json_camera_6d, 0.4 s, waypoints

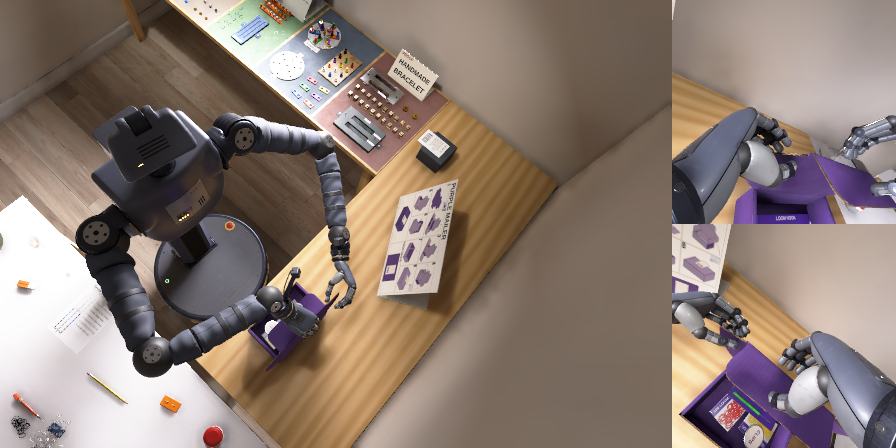R -98 284 1422, -9 20 98, 85 53 -4, 40, tips 15 19 124, 21 75 125, 4 74 125, -13 75 122, -28 77 110. L -10 254 1502, -55 83 -11, -84 -54 11, 20, tips 15 -29 124, 21 -64 125, 3 -64 125, -13 -65 121, -28 -67 109. Base. Camera 1683, 10 -35 -93
{"right": {"position": [-0.098, 0.284, 1.422], "rotation": [0.525, -0.822, 0.219, 0.846, 0.531, -0.035], "gripper": 0.040, "thumb": [0.015, 0.019, 0.124], "index": [0.021, 0.075, 0.125], "middle": [0.004, 0.074, 0.125], "ring": [-0.013, 0.075, 0.122], "little": [-0.028, 0.077, 0.110]}, "left": {"position": [-0.010, 0.254, 1.502], "rotation": [-0.032, -0.155, -0.987, -0.835, -0.538, 0.112], "gripper": 0.020, "thumb": [0.015, -0.029, 0.124], "index": [0.021, -0.064, 0.125], "middle": [0.003, -0.064, 0.125], "ring": [-0.013, -0.065, 0.121], "little": [-0.028, -0.067, 0.109]}, "base": [0.000, 0.000, 0.000]}

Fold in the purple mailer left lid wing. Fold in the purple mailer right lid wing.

{"right": {"position": [-0.154, 0.300, 1.396], "rotation": [0.660, -0.750, -0.044, 0.727, 0.653, -0.211], "gripper": 0.039, "thumb": [0.015, 0.020, 0.124], "index": [0.021, 0.075, 0.125], "middle": [0.004, 0.074, 0.125], "ring": [-0.013, 0.075, 0.122], "little": [-0.027, 0.077, 0.110]}, "left": {"position": [-0.009, 0.248, 1.513], "rotation": [0.015, -0.076, -0.997, -0.949, -0.315, 0.010], "gripper": 0.031, "thumb": [0.015, -0.022, 0.124], "index": [0.021, -0.071, 0.125], "middle": [0.004, -0.070, 0.125], "ring": [-0.013, -0.072, 0.121], "little": [-0.028, -0.074, 0.109]}, "base": [0.000, 0.000, 0.000]}
